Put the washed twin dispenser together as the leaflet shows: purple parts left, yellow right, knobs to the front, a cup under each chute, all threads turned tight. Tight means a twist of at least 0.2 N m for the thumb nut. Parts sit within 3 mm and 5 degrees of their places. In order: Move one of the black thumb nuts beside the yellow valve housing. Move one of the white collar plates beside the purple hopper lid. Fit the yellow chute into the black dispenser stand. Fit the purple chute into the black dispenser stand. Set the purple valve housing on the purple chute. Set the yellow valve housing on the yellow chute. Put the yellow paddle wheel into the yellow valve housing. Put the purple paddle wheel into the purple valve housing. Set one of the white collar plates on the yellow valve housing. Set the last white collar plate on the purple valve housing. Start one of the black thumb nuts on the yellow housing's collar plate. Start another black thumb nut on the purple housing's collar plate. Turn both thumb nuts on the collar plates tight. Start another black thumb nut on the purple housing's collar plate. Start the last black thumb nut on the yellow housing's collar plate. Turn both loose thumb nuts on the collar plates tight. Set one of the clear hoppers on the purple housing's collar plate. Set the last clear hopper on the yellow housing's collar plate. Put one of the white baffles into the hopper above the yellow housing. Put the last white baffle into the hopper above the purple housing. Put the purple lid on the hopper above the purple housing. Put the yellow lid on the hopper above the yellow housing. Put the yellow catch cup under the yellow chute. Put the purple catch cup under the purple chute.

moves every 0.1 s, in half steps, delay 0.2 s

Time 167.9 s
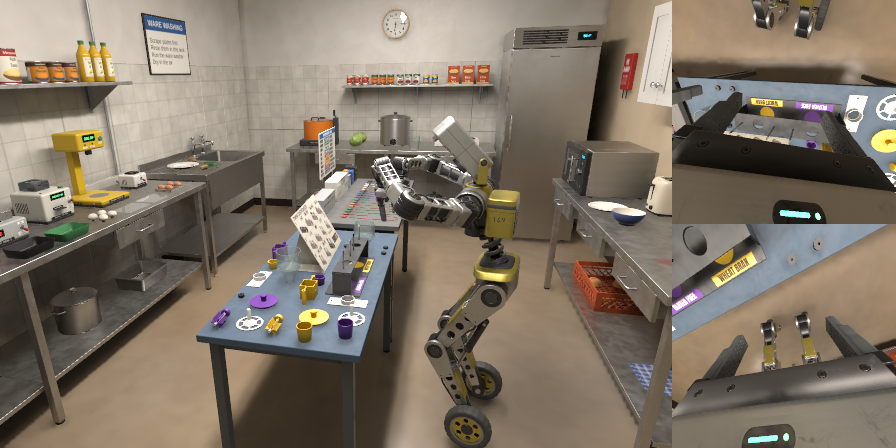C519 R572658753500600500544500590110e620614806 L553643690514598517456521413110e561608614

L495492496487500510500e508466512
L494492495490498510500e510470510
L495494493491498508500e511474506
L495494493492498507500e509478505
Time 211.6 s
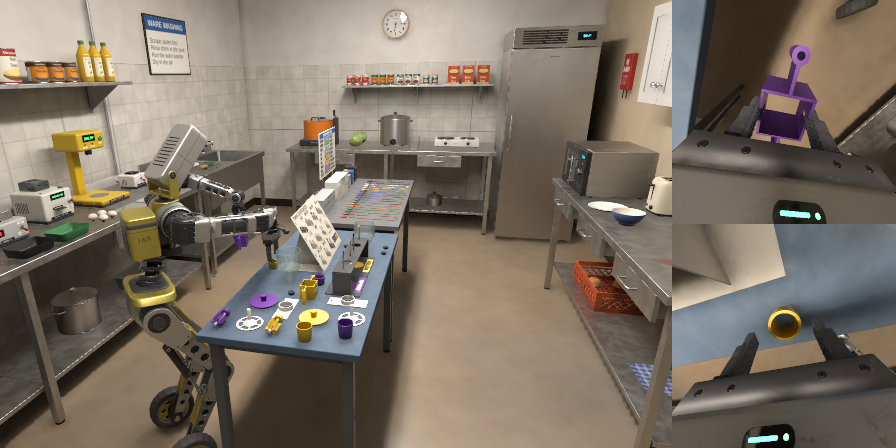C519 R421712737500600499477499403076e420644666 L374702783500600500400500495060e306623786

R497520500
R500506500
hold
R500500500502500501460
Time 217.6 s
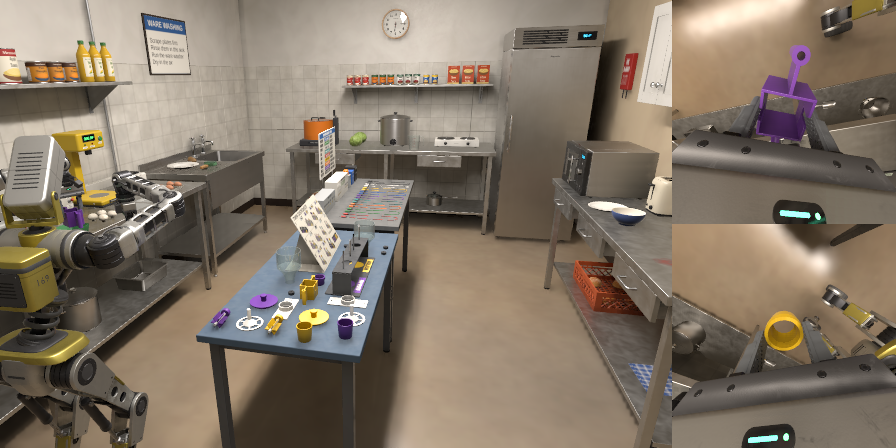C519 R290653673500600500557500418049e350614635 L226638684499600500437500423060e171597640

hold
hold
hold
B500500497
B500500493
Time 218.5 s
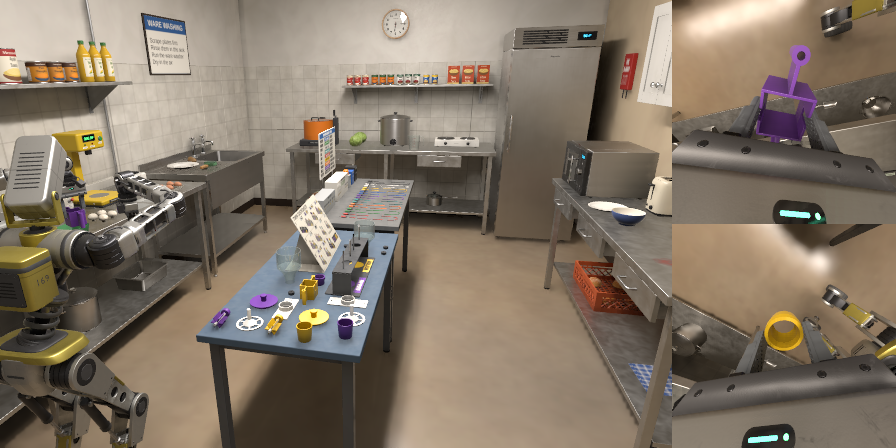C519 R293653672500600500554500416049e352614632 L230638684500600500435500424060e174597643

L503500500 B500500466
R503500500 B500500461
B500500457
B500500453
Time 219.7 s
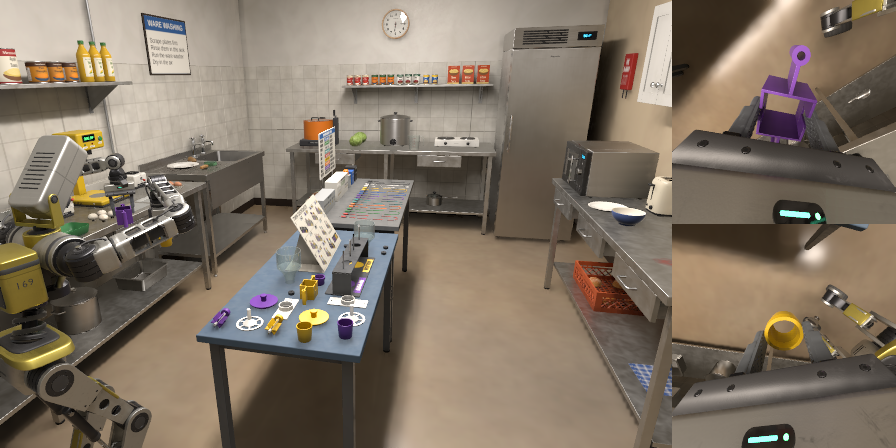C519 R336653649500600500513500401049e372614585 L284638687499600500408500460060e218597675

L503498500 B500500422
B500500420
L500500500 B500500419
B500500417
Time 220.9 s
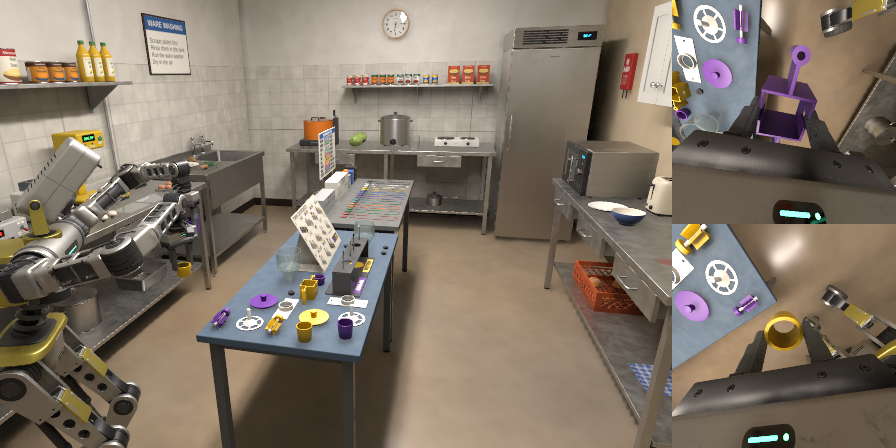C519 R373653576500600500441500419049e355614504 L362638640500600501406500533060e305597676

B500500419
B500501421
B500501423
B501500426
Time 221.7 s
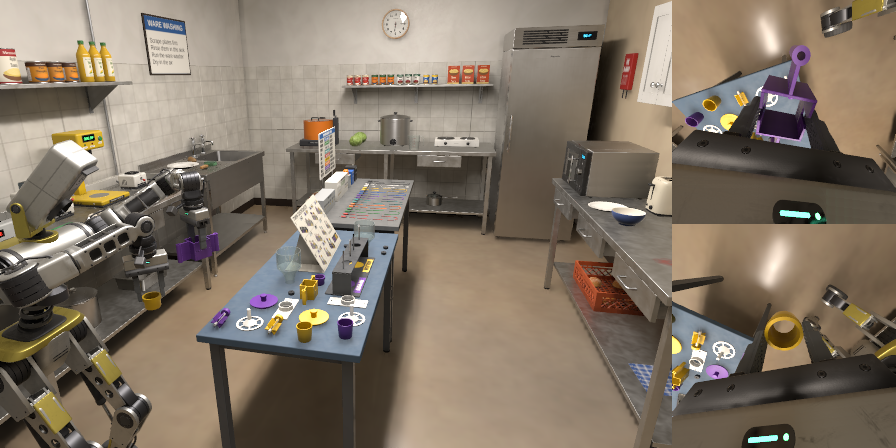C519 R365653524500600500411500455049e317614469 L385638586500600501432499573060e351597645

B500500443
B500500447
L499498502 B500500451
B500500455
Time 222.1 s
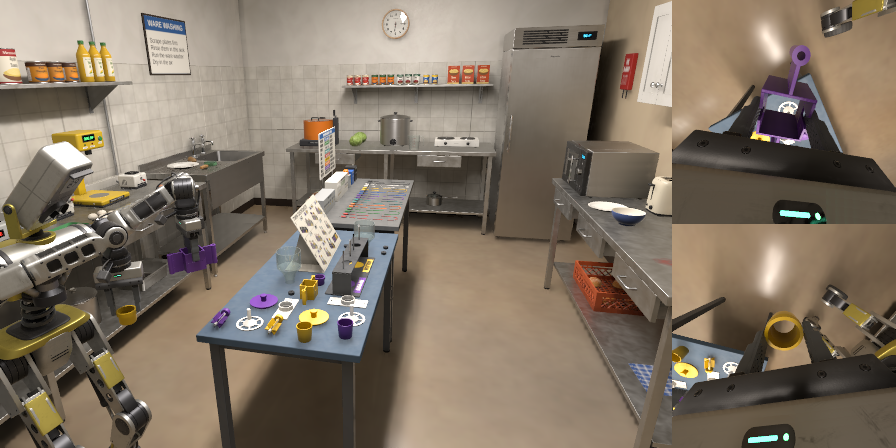C519 R356653506500600500404500472049e299614461 L386638564500600501446500584060e363597628

B500500460
R502500501 B500500465
B500500470
L500500503 B500500475
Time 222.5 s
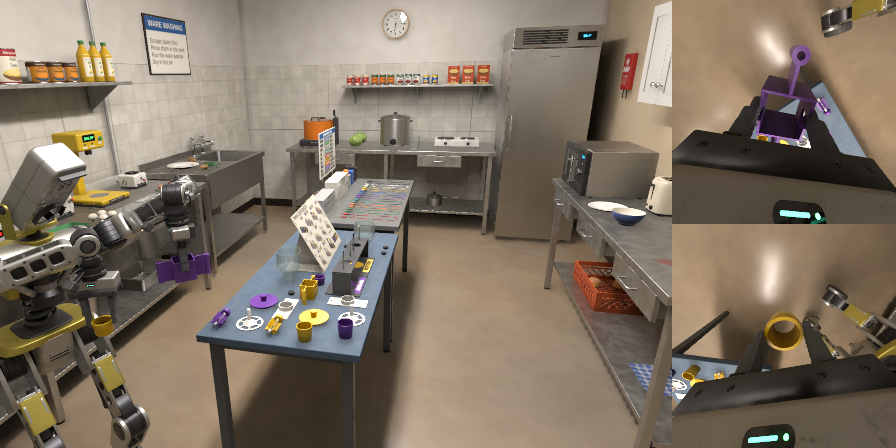C519 R347653494500600500401500485049e286614457 L385638547500600501458500591060e370597615

B500500480
B500500485
R500500503 B500500490
hold
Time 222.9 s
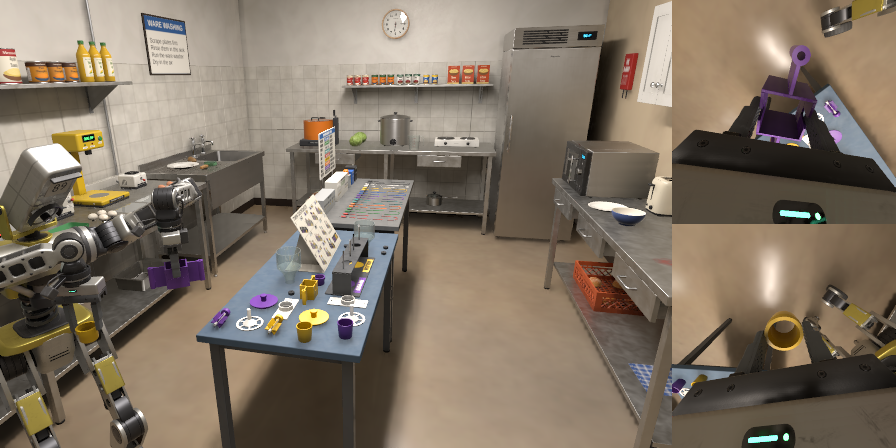C519 R342653488500600500400500493049e279614456 L383638539500600500465500594060e373597608

B502500500
B505500502
B510500504
R501500498 B514500506
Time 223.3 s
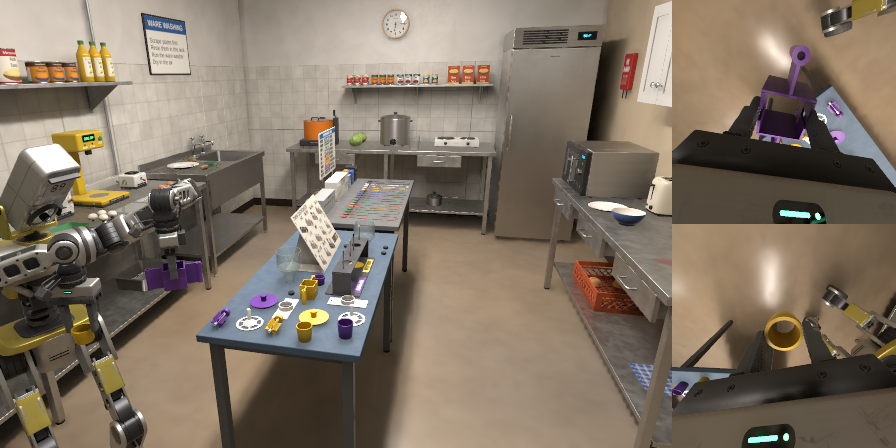C519 R341653488500600500400500493049e279614456 L383638538500600500465500594060e374597607

B519500507
B523500508
B527500510
B531500512
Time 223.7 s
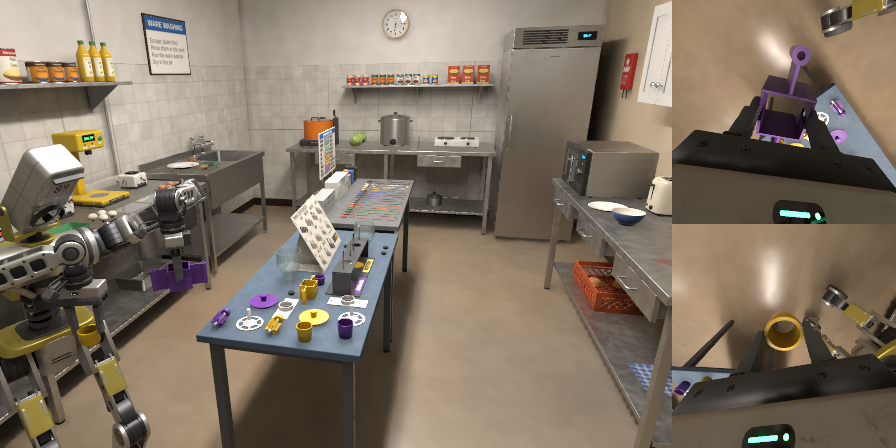C519 R348653485500600500400500491049e288614451 L389638535500600500464500593060e379597605

B535500513
B539501515
B543501516
B547501517
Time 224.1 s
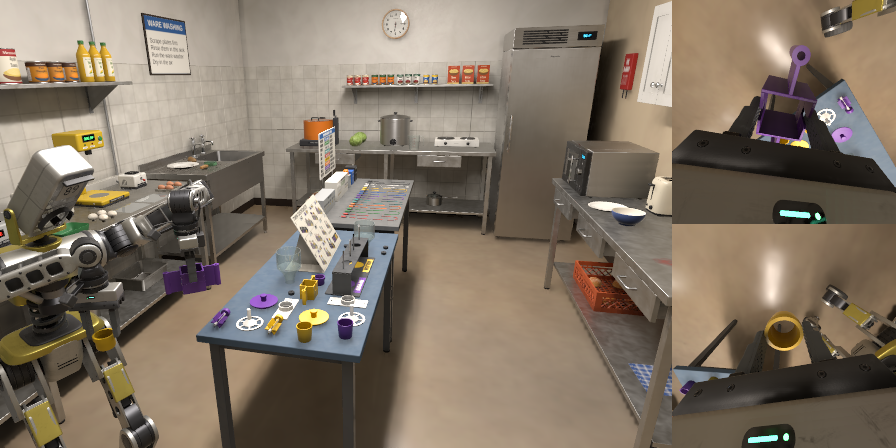C519 R362653479500600500401500488049e304614442 L401638531500600500460500592060e390597600

B550501519
B553501520
L502500501 B556501521
B558501522
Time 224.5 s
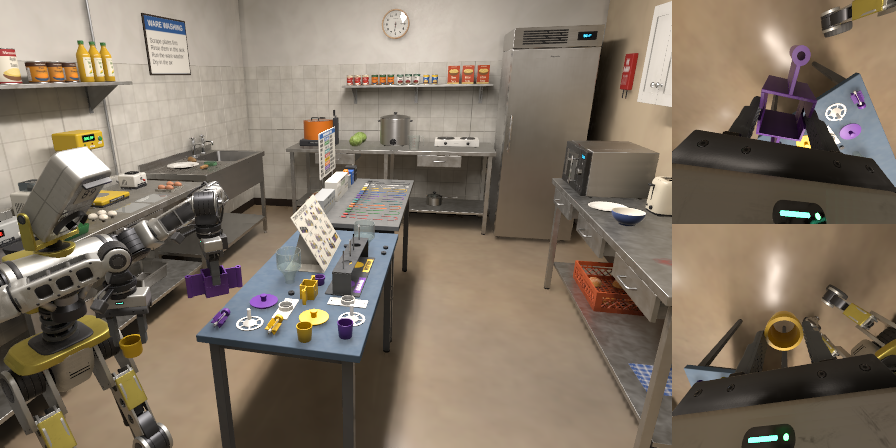C519 R384653472500600500402500482049e328614431 L419638526500600500455500589060e405597593

B561501524
B564501524
B566502525
L500500500 B568502526
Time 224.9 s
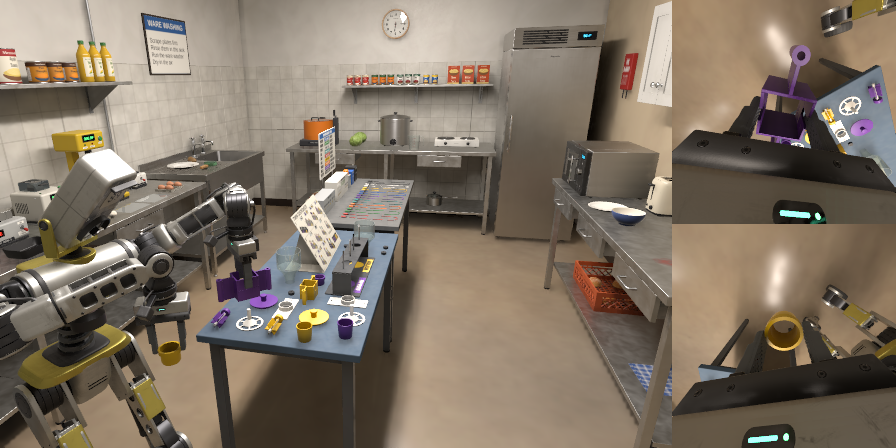C519 R410653464500600500403500475049e359614420 L443638521500600500449500586060e424597587

B570502526
B571501527
B572502527
B573502528
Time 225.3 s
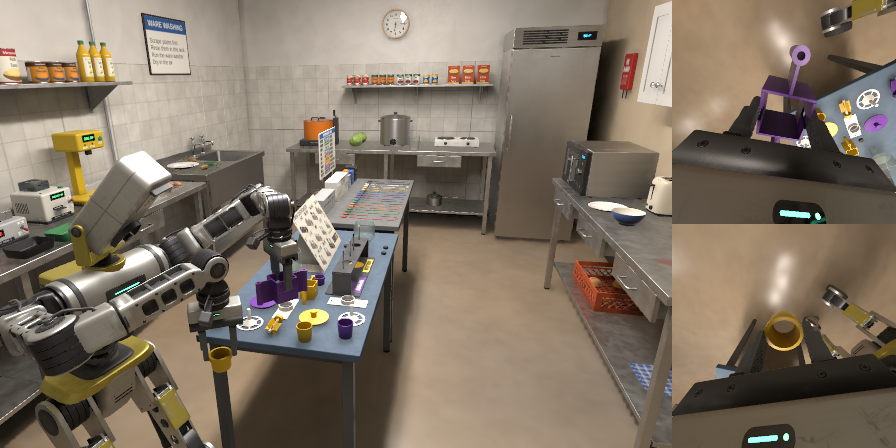C519 R442653458500600500405500468049e395614409 L470638517500600500442500582060e446597581

B574502528
B574502528
B574502528
B574502528
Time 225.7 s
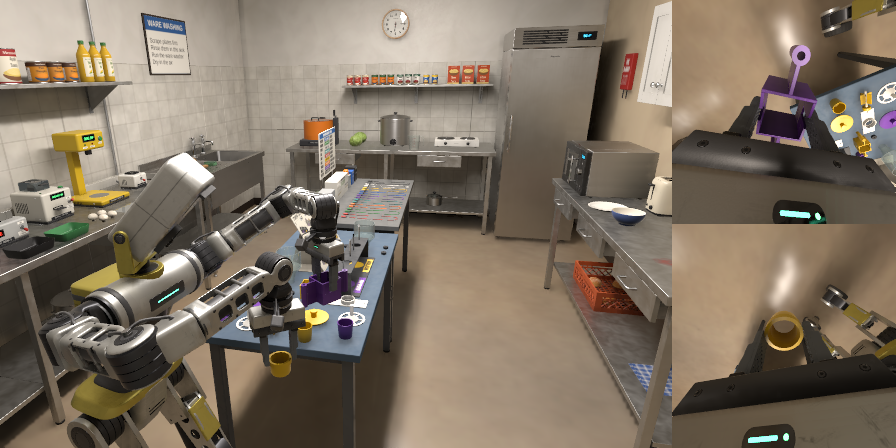C519 R477653454500600500408500460049e433614401 L499638515500600500436500576060e470597577

B574502528
B574502528
B573502528
B571501527
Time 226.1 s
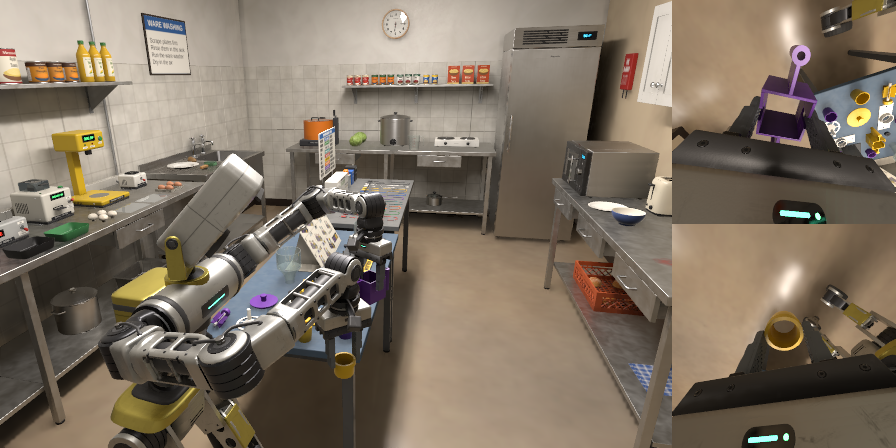C519 R512653453500600500412500452049e473614397 L529638515500600500429500571060e494597575

B570501526
B568502526
B566502525
B564501524
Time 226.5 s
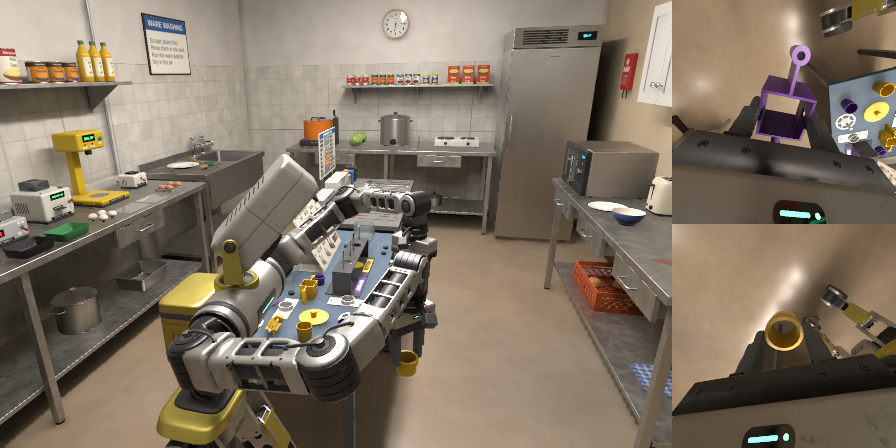C519 R545653454500600500417500445049e511614396 L557638518500600501424500565060e517597575

B562501523
B559501523
B557501522
B554501520
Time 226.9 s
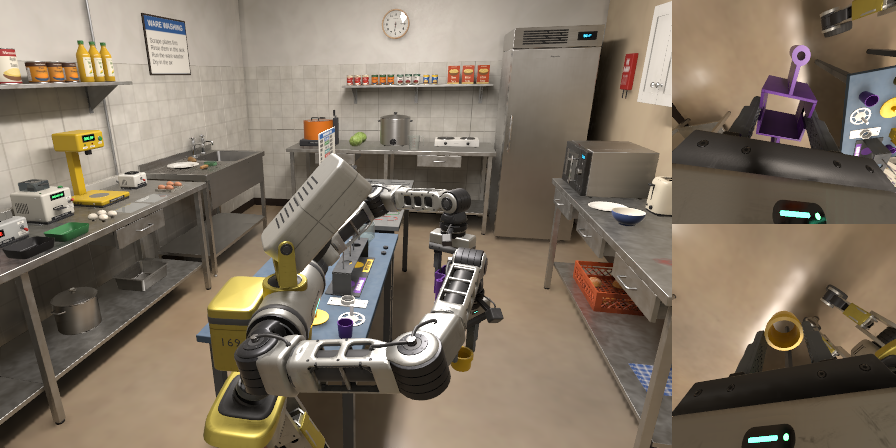C519 R575653458500600500421500439049e544614397 L582638523500600501419500559060e537597576

B550501519
B546501518
B543501516
B540501515
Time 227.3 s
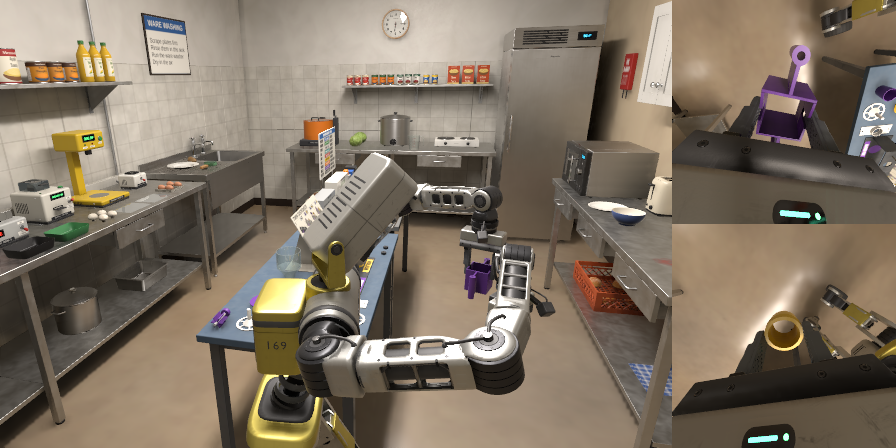C519 R599653463500600500425500434049e571614400 L602638528500600501416500554060e554597579

B536500514
B532500512
B528500510
B523500509
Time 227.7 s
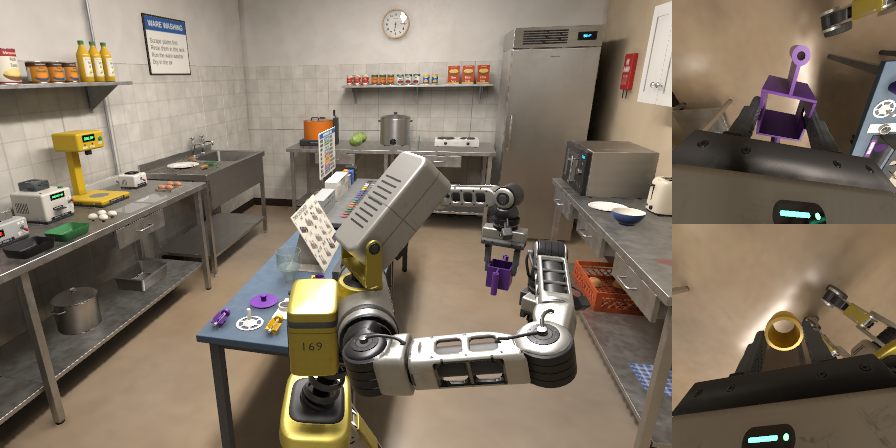C519 R617653468500600500428500431049e591614404 L617638533500600500413500550060e566597581

B519500507
B515500506
B511500504
B506500502
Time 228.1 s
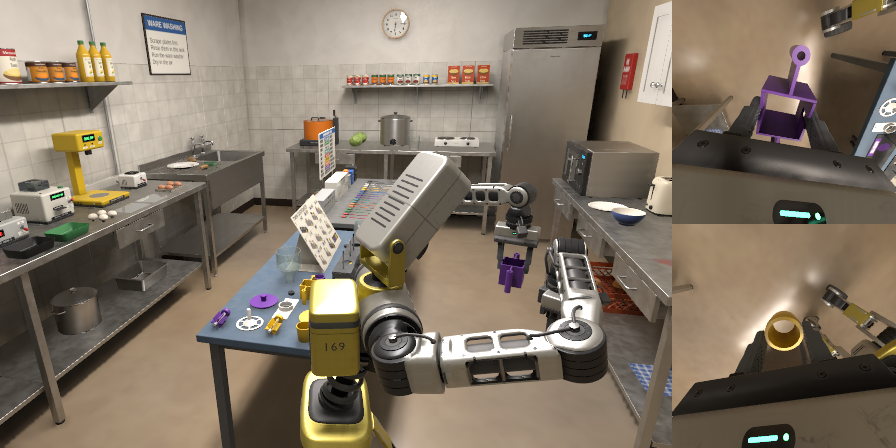C519 R626653471500600500430500429049e601614406 L625638536500600500412500548060e572597582

hold
hold
hold
hold
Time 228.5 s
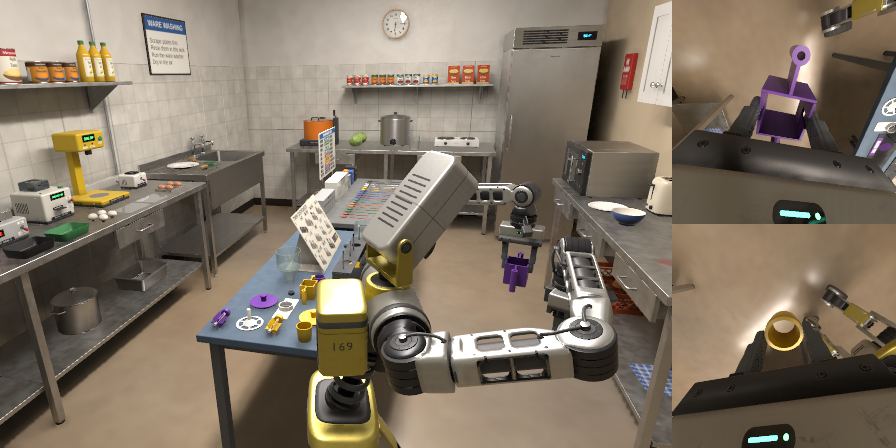C519 R629653472500600500430500429049e603614406 L627638537500600501412500547060e573597583

hold
B504500502
B512500507
B523500514
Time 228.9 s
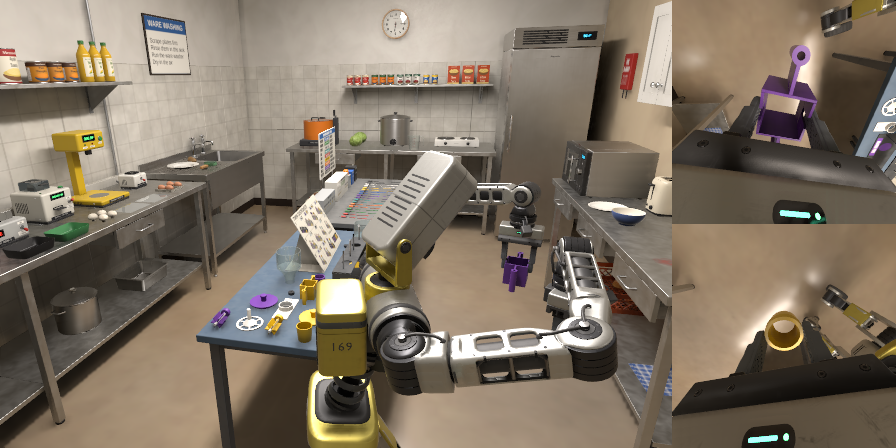C519 R629653472500600500430500428049e604614406 L627638537500600501412500547060e573597583

B535501520
B545501525
B552501530
L502500501 B558502534
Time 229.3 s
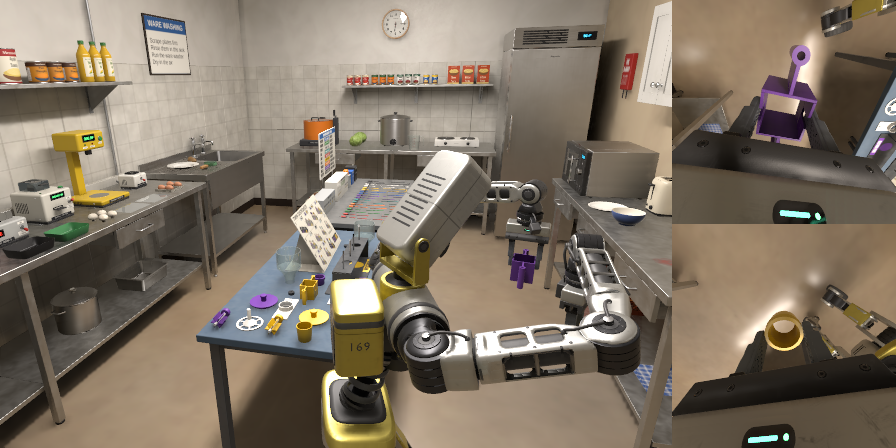C519 R643653479500600500434500425049e622614412 L637638544500600501409500542060e581597587

R500500503 B562502536
B565502537
B566502538
B564503538
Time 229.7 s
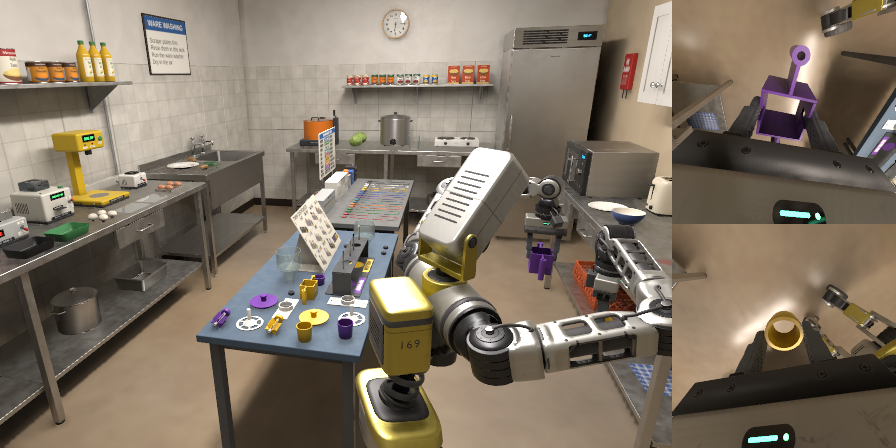C519 R669653495500600500443500418049e655614426 L656638559500600500405500532060e596597595

L499500502 B560502536
B555502532
B549501528
B540501523
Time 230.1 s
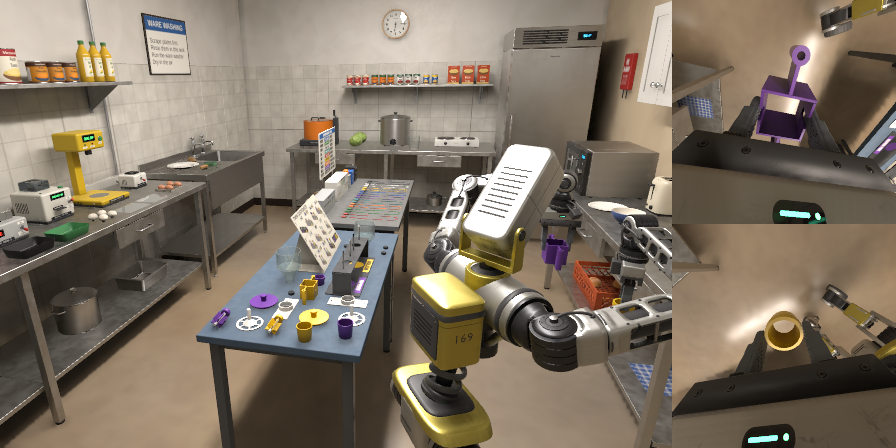C519 R693653514500600500452500412049e687614444 L674638576500600500402500521060e609597605

B530501518
R497498498 L498498496 B520500512
B509500506
hold
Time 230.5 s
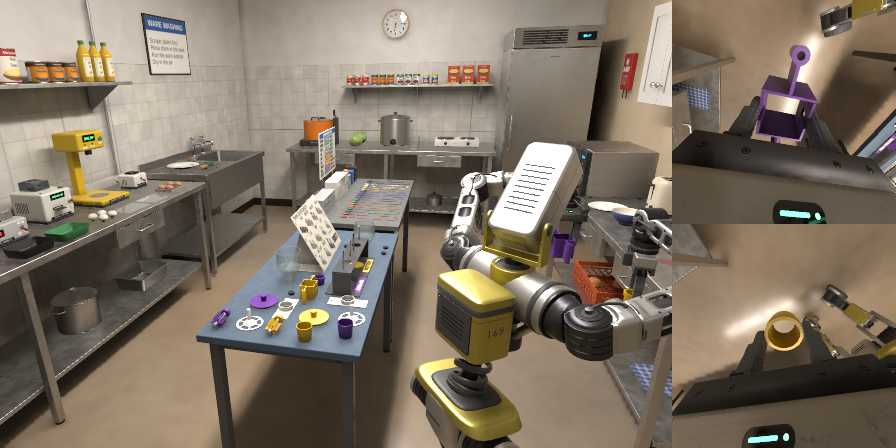C519 R705653525500600500457500410049e703614454 L682638586500600500401500515060e616597611

hold
hold
L502500501
hold
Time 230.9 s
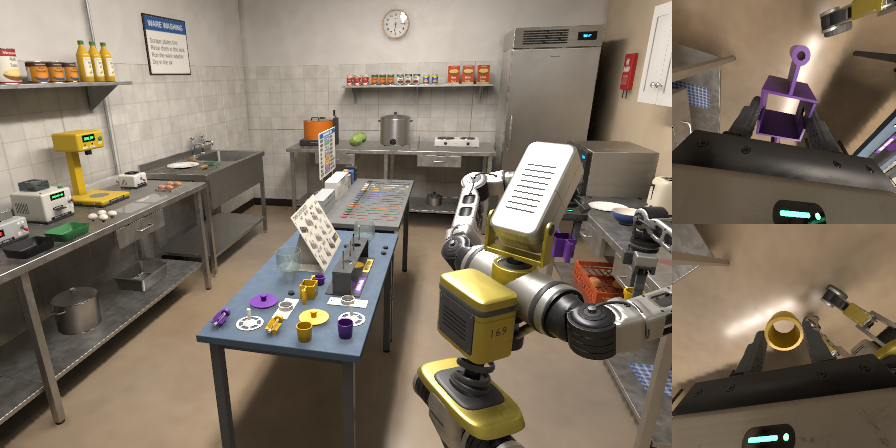C519 R705653525500600500458500409049e703614455 L682638585500600501401500515060e616597611

hold
hold
B501500502
B503500505
B505500510
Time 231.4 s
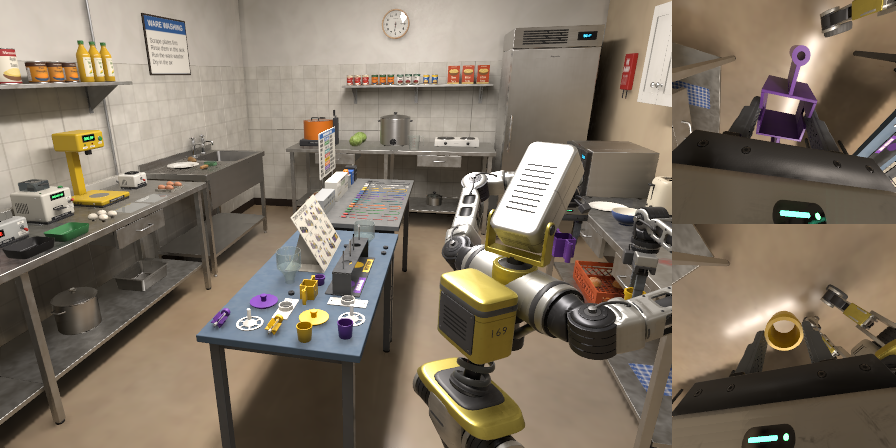C519 R705653525500600500458500409049e703614455 L682638586500600501401500515060e616597611

B507500514
B510500519
B513500524
B515501528
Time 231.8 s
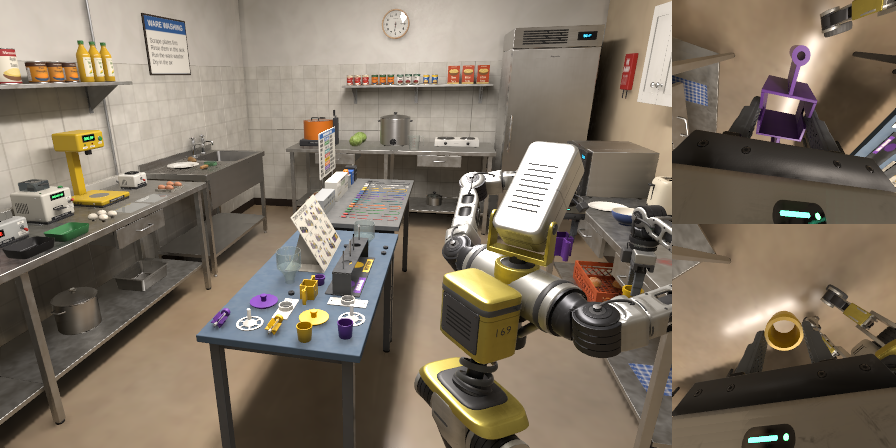C519 R707653531500600500462500408049e708614460 L681638590500600501401500511060e614597613

B516501532
R499500502 L499500502 B519501536
B521500540
B523501544
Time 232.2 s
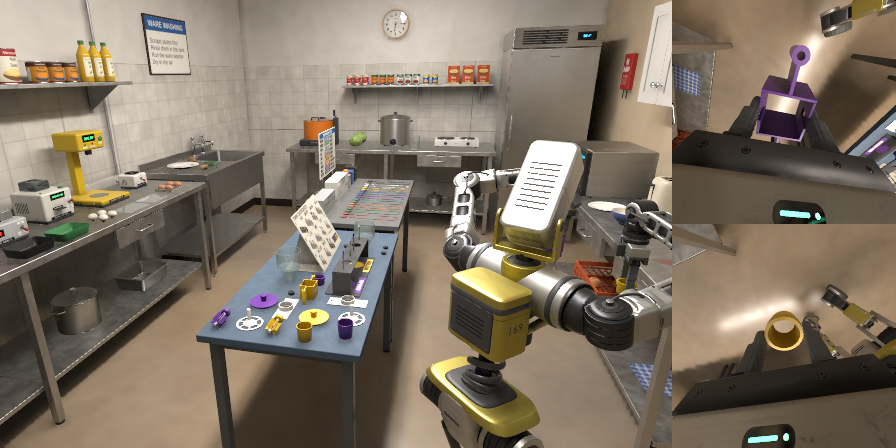C519 R710653546500600500472500404049e717614474 L677638602500600501400500500060e609597617

B525501548
B527501551
B529501555
B531502559
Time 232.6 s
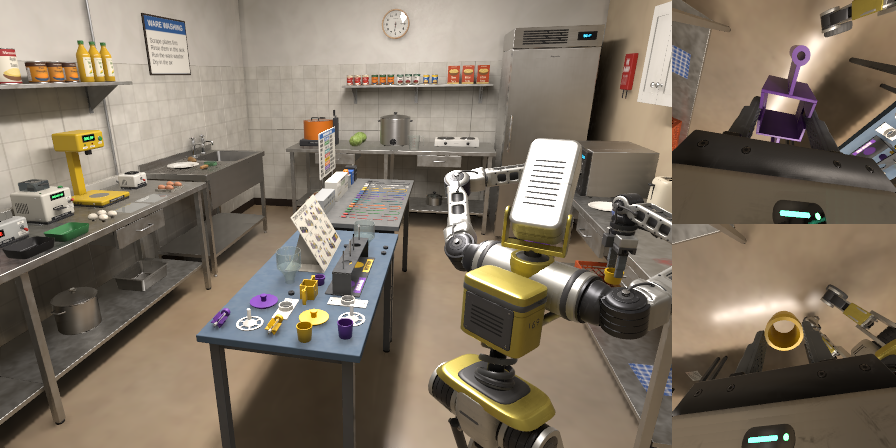C519 R711653564500600500485500401049e729614496 L671638616500600500401500487060e601597622

R499500502 L497500500 B532502562
B534502564
B535502567
B537502571
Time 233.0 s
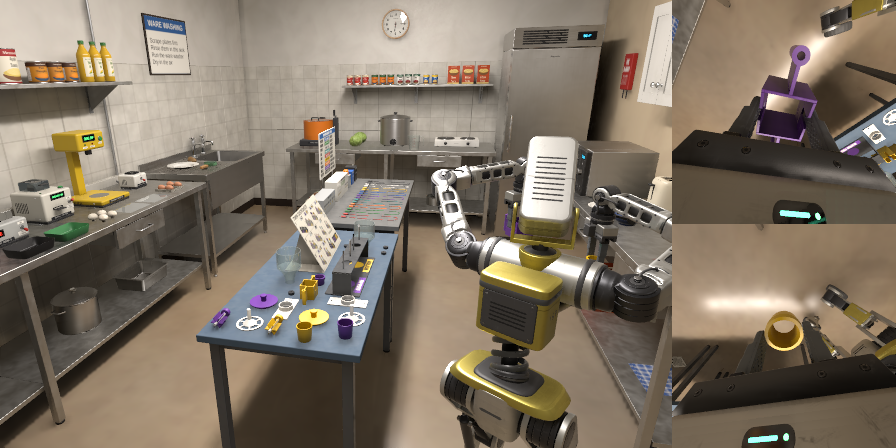C519 R708653590500600500504500400049e739614527 L660638633500600500405500468060e590597626

B538503573
B539503575
B540503577
B542503579
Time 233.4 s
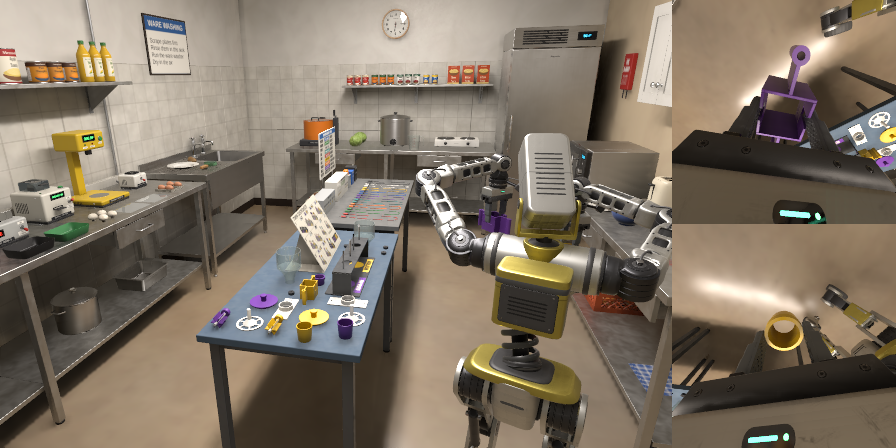C519 R699653620500600500526500403049e743614564 L642638651500600500414500448060e575597629

B543503581
R499500502 L499500502 B543503583
B543503584
B544504584
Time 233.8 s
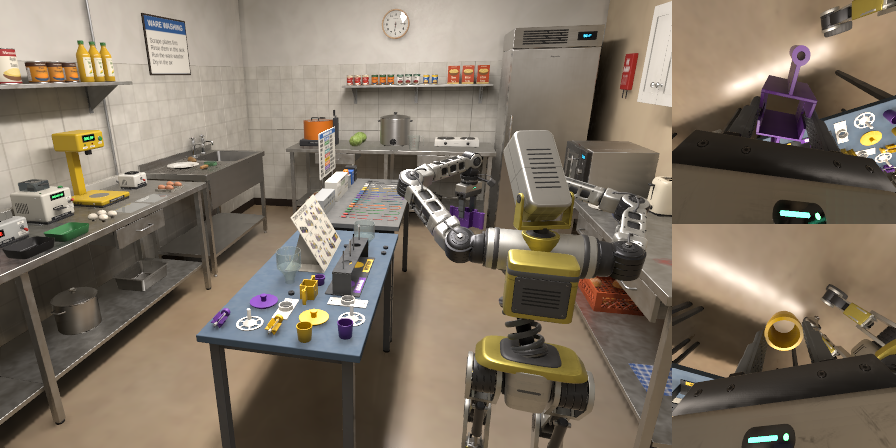C519 R682653650500600500549500413049e738614607 L619638666500600500430500429060e560597627

B545504585
B545503586
B545503586
B545504586
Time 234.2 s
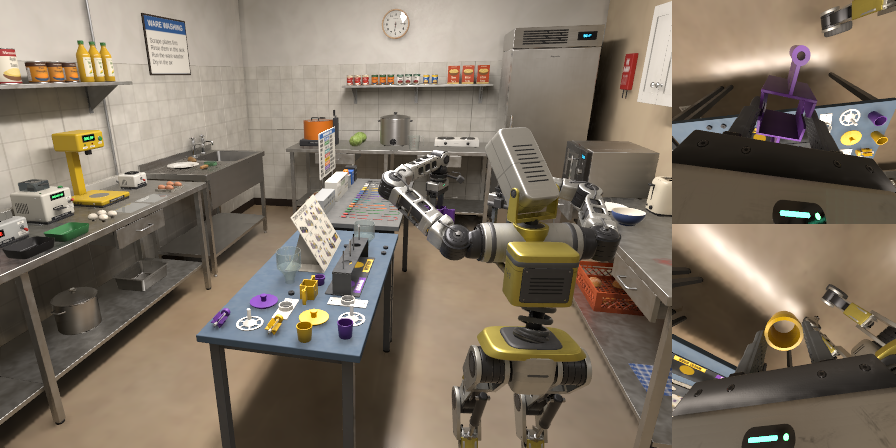C519 R656653675500600500570500428049e721614648 L591638675500600500451500413060e544597622

B545504586
B544503585
B544503584
B544504584
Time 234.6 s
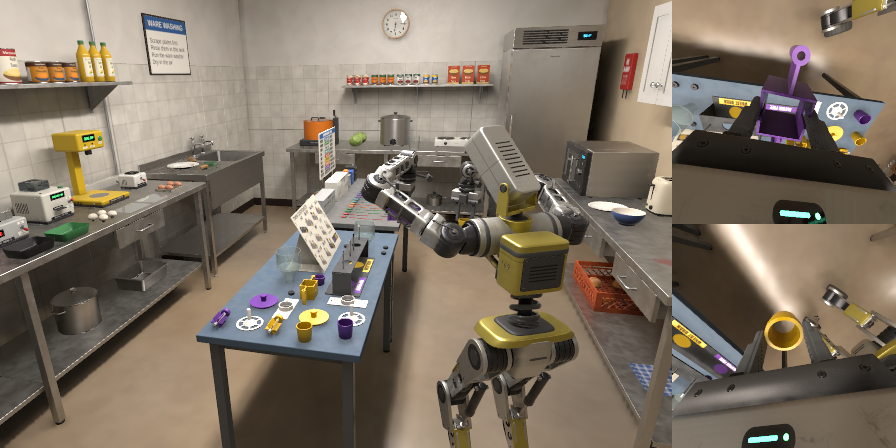C519 R620653695500600500588500452049e694614684 L558638675500600500479500402060e530597613

B543504583
B542503581
L501498498 B542503579
B541503578
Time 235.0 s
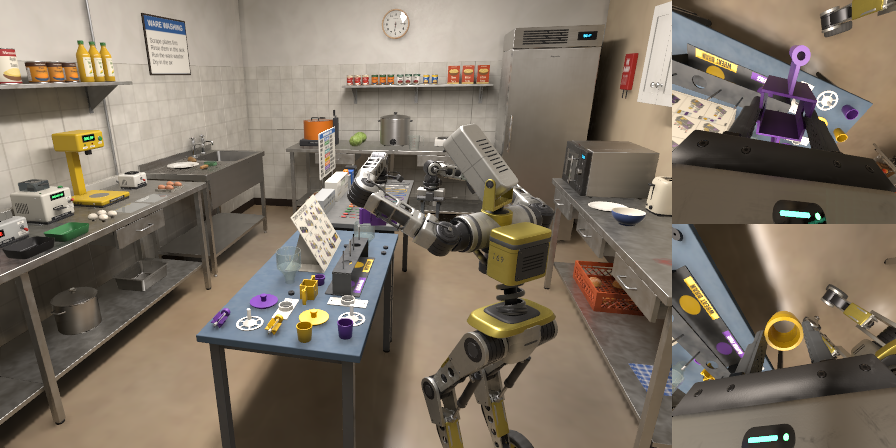C519 R585653702500600500597500475049e660614711 L531638668500600500504500400060e519597600

B539503576
B538502574
B537502571
B536502568
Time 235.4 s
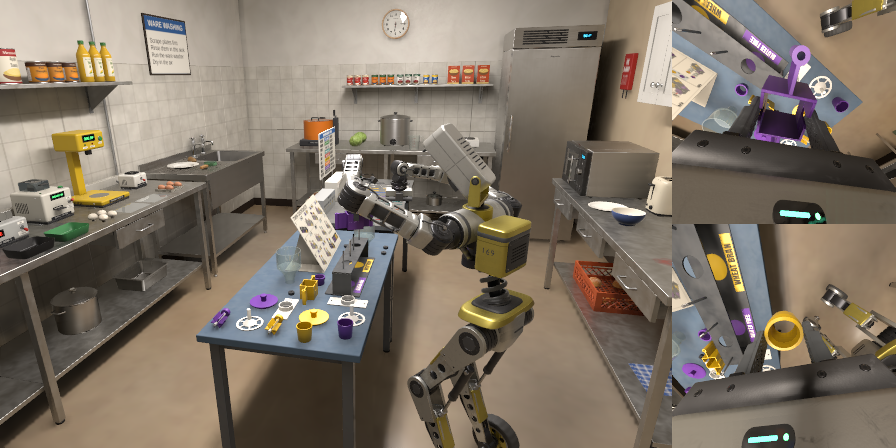C519 R557653702500600500600500496049e623614727 L510638657500600500524500403060e512597587

B535502566
B533502563
B531502559
B529502556
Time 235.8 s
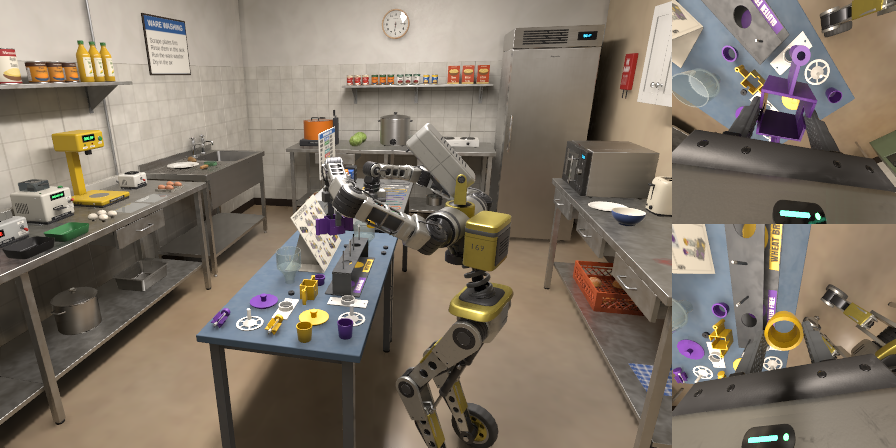C519 R526653695500600500598500518049e589614734 L491638641500600500545500411060e509597574

B527501553
B525501549
B524501545
B522501541
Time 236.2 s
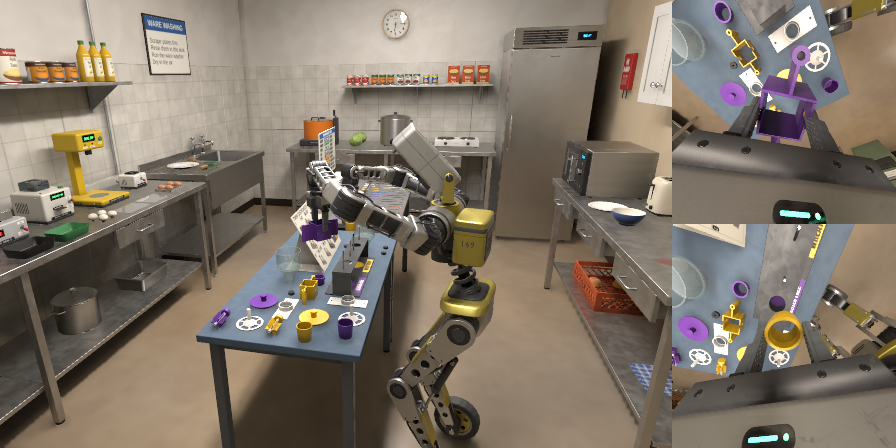C519 R509653688500600500595500532049e561614734 L481638629500600500557500418060e508597563

R502500501 L499500502 B520500537
B517500533
B515500529
B513501524
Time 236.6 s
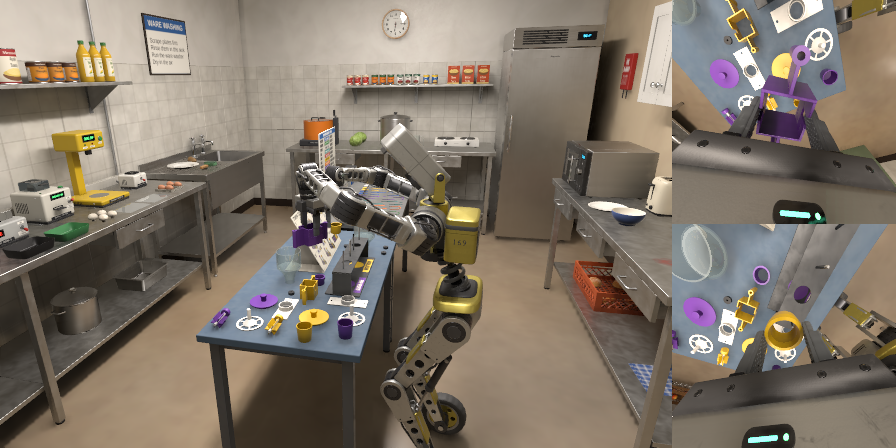C519 R495653680500600500590500543049e541614732 L474638618500600500566500425060e508597556

B511500520
B508500516
L502498504 B505500512
B503500507
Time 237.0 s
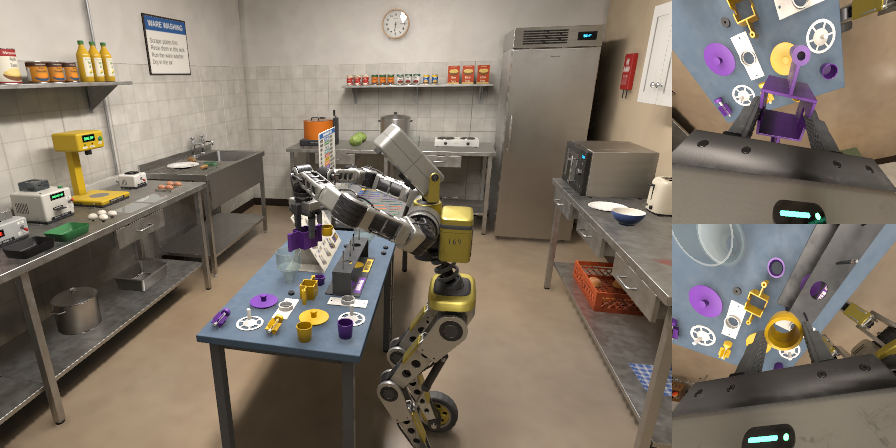C519 R487653674500600500587500548049e531614730 L471638612500600500571500430060e509597552

hold
R500500503 L500500500
hold
hold
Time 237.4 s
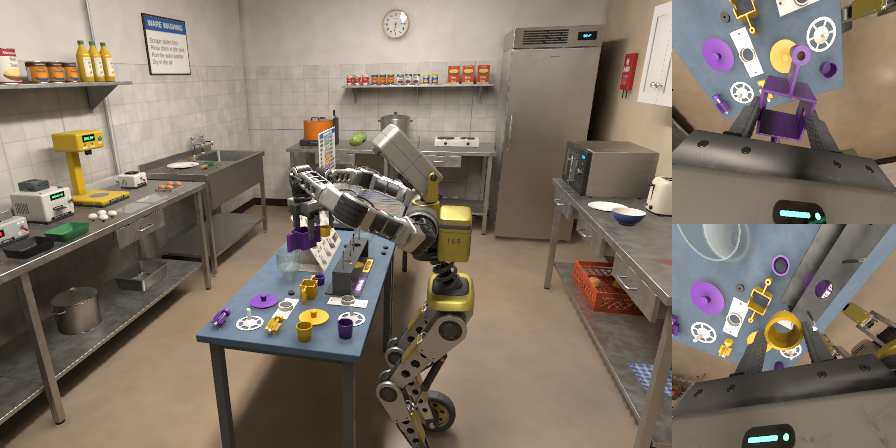C519 R486653674500600500587500550049e529614730 L471638611500600499572500431060e509597552

hold
R501508518
R502518540
R503532567
R509544589
